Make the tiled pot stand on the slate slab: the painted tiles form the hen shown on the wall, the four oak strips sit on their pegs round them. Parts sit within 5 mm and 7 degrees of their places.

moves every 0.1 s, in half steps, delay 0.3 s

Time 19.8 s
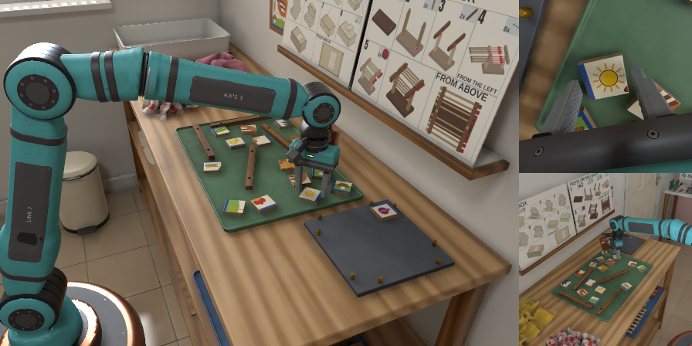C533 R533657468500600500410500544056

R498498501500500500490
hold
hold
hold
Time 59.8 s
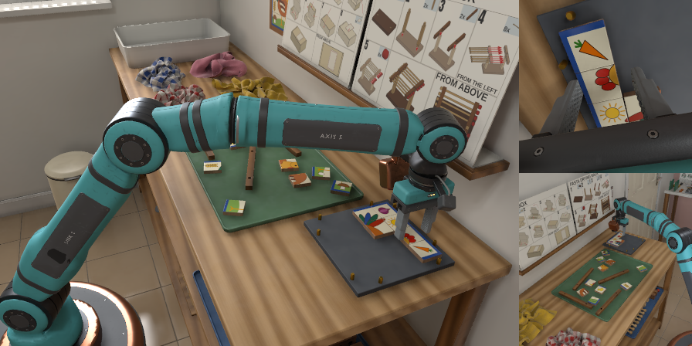C533 R580651426500600500406500466056

R393466638502510501500
R392480637502510501500
R392492638500510500500
R392496639500510500500
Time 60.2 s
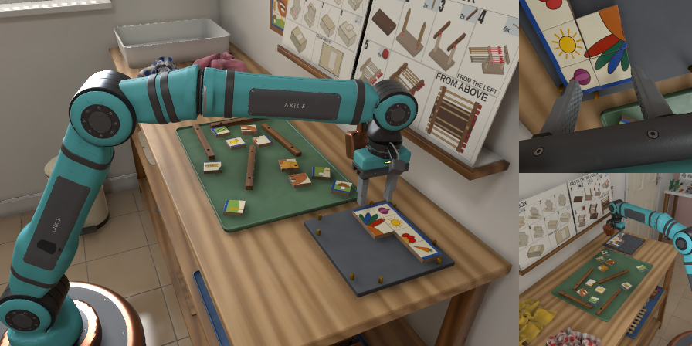C533 R563645447500600499404500472056

R395496638502510500500
R393498639502510500500
R393502638502510500500
R396510635502510500500
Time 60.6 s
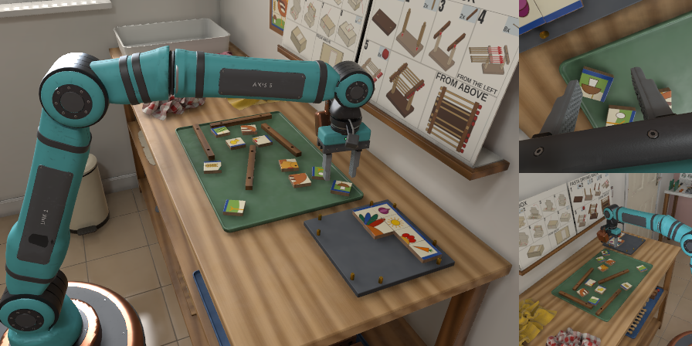C533 R547644469500600499403500477056

R407520620502510500500
R421530601502508500500
R443538574
R460538550
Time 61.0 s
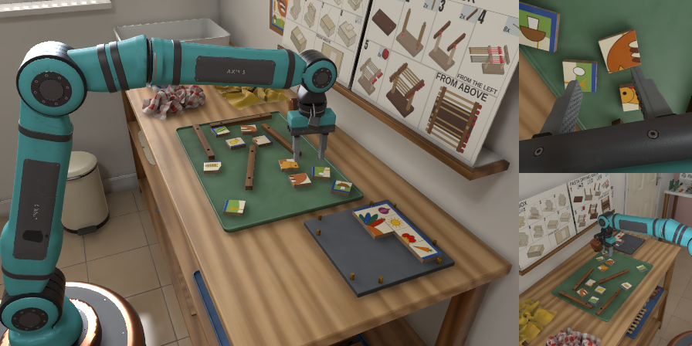C533 R531645491500600499401500483056

R478528527500502500500
hold
R495504503
hold
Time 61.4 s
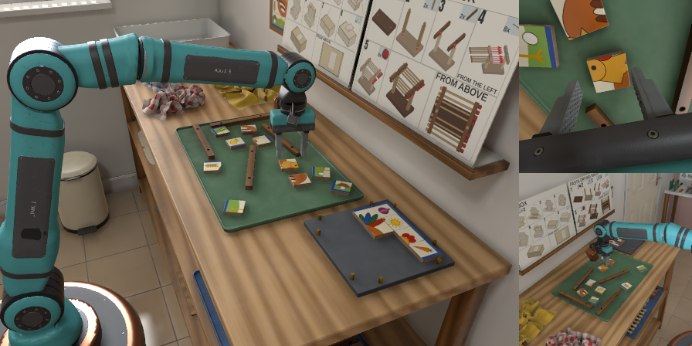C533 R522651503500600500401500486056

hold
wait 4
R498514498
R498530498
R498538500
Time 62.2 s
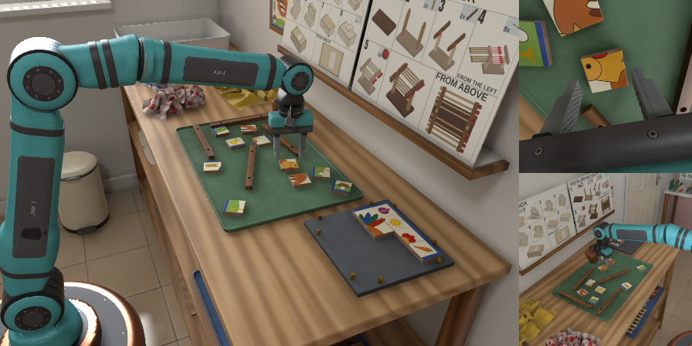C533 R521652504500600500401500486056

R498534500
R496520499
R498510500
R498502500
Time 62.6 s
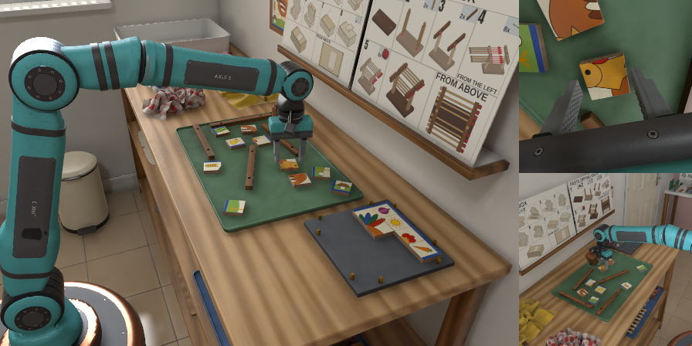C533 R521657504500600500401500486056

R498500500500500500490
hold
hold
hold
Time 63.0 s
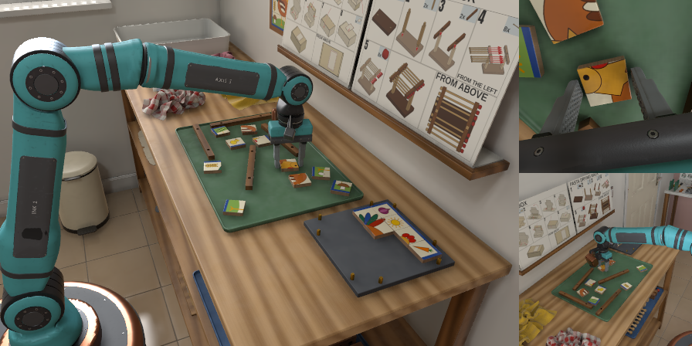C533 R521659504500600500401500486056

R498492500
R498472500
R498448498
R506430487
R517426466500498500500
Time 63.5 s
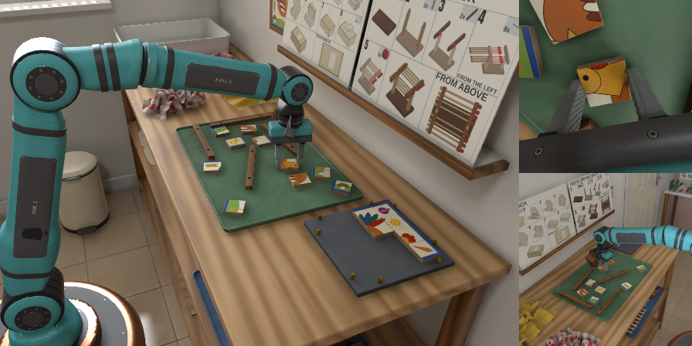C533 R521659504500600500401500486048

R538434429500494500500
R560446393500490500500
R572464367500488500500
R579482355500488500500
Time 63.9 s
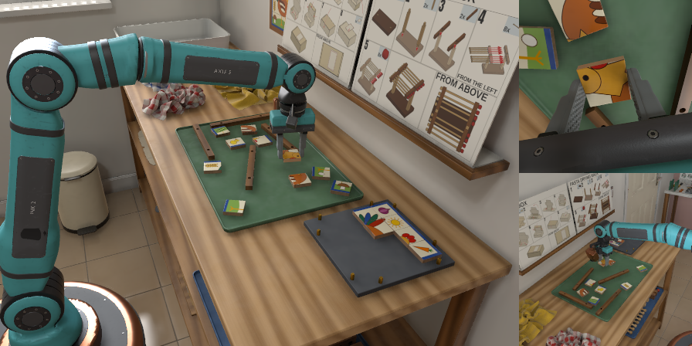C533 R522649501500600500401500486048

R580492352500488500500
R580496353500488500500
R581498354498488500500
R581496355499488498500
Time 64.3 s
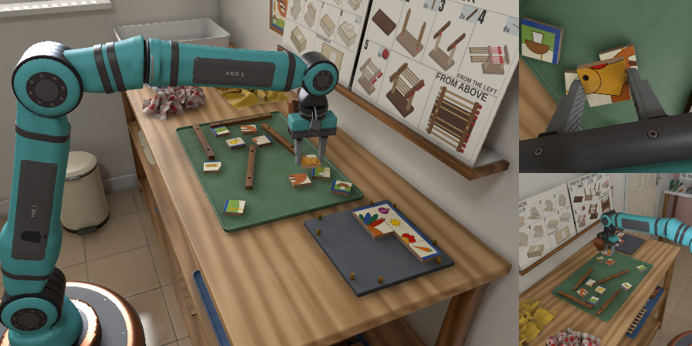C533 R534644481500600500402500480048

R580498353499488498500
R579498354499488498500
R580504352498488499500
R579510357498488499500
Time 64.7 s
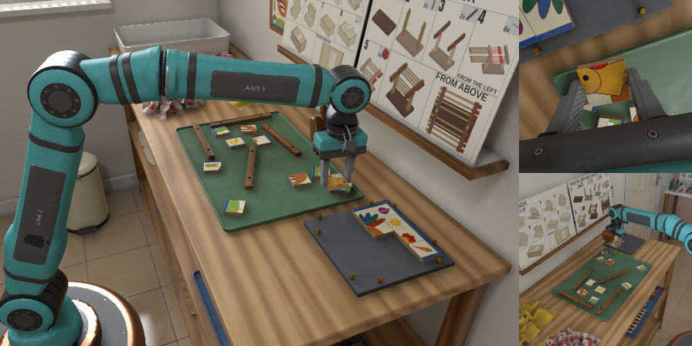C533 R547644458500600501404500473048

R571522372498490499500
R559530391498492499500
R541536421498494499500
R526536448
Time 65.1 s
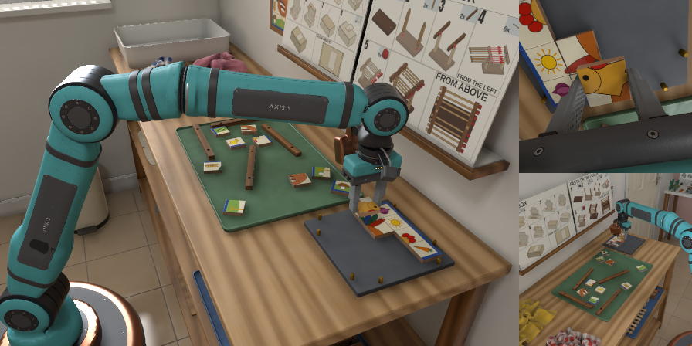C533 R560645434500600500406500467048

R513526473
R505514487
hold
hold
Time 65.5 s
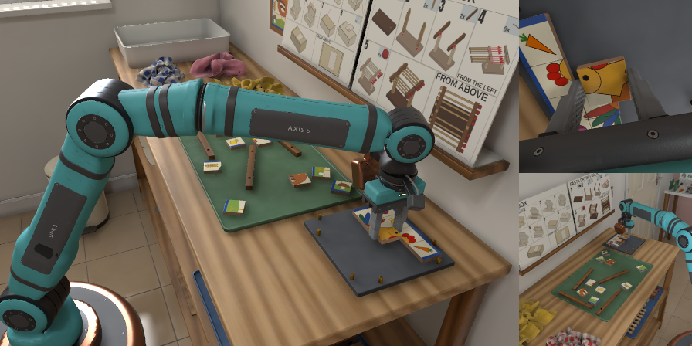C533 R568652421500600500407500464048

hold
R497496501
hold
hold
R497494503
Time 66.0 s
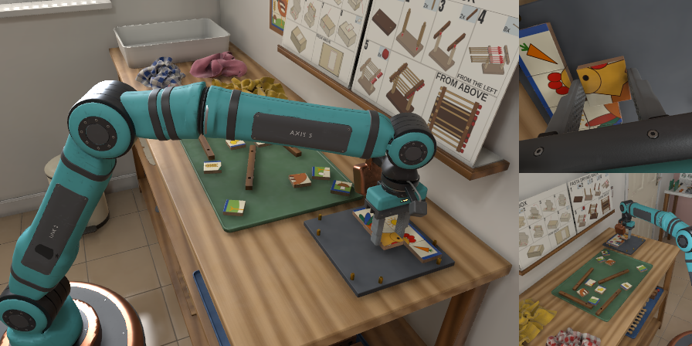C533 R568653421500600500407500464048

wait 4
R498510499
R498522499
R497526501
R497522503
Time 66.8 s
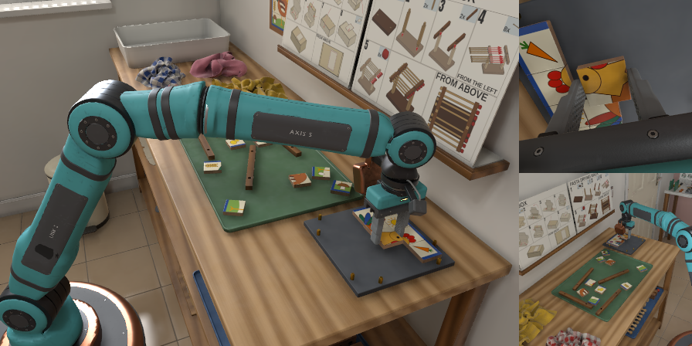C533 R568652421500600500407500464048

R497514503
hold
hold
R496498500500500500504
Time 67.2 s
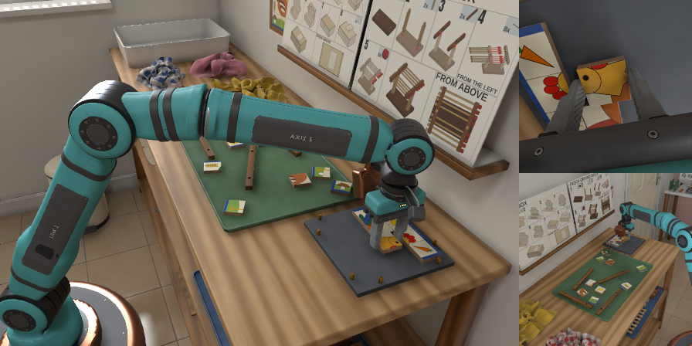C533 R568656421500600500407500464048

hold
R496496500501500498500
R497494501504500491500
R497490501507500481500
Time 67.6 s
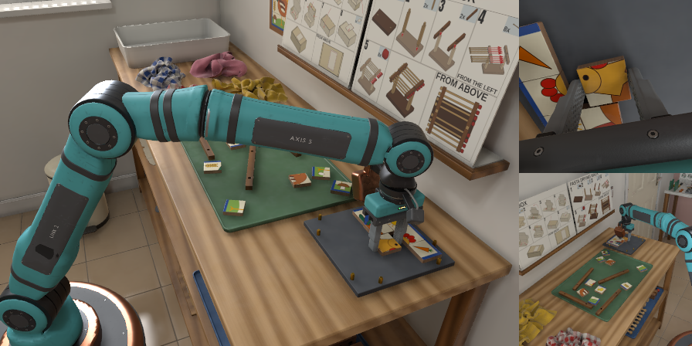C533 R568657421500600500407500464052

R497486501510500474500
R499484502511500472500
R509488506508500480500
R517492507
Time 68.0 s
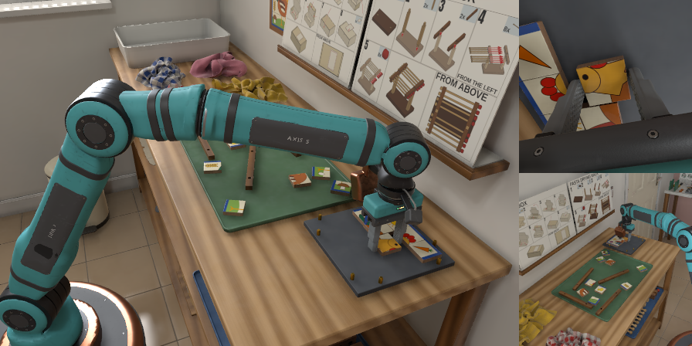C533 R568657421503600501407504464052

R520498508
R520498508501500498500
R512498507
R507496505
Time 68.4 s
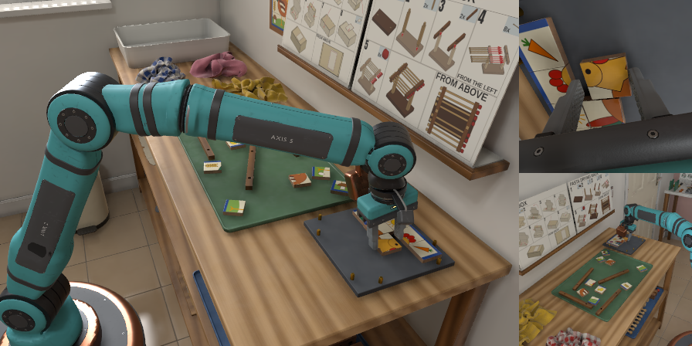C533 R569655422515599506408517464052

hold
hold
hold
R497478501
